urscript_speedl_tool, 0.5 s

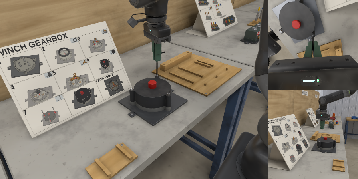R 66 316 697, 2 100 1, -42 0 91, 4. Camera 464, -3 55 84, 100 6 0

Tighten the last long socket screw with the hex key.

speedl(in_tool([0.000, 0.001, -0.002, 0.04, 0.01, 1.91]), a=5)
rq_move(255)
